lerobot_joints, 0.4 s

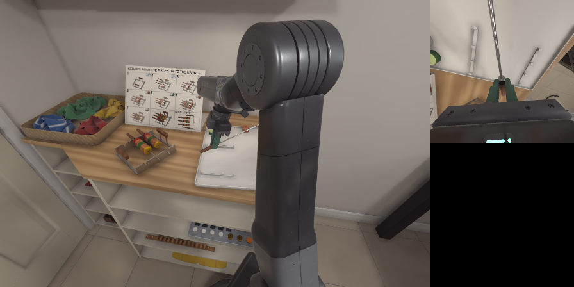R joints -59 30 77 13 74 -92, 327 417 212, -19 10 -98, -54 -84 1, 13. Torso joints 380. Base. Head 40 39. Camera -103 56 673, 60 49 -63, 64 -77 0
{"j1.pos": -59.1, "j2.pos": 29.8, "j3.pos": 77.3, "j4.pos": 13.0, "j5.pos": 73.6, "j6.pos": -92.0, "grip.pos": 12, "t1.pos": 380.0, "forward.pos": 0.0, "left.pos": 0.0, "turn_left.pos": 0.0, "pan.pos": 39.6, "tilt.pos": 39.0}

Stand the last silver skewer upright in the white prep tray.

{"j1.pos": -60.7, "j2.pos": 31.2, "j3.pos": 75.0, "j4.pos": 2.4, "j5.pos": 72.8, "j6.pos": -51.0, "grip.pos": 0, "t1.pos": 380.0, "forward.pos": 0.0, "left.pos": 0.0, "turn_left.pos": 0.0, "pan.pos": 39.5, "tilt.pos": 39.0}
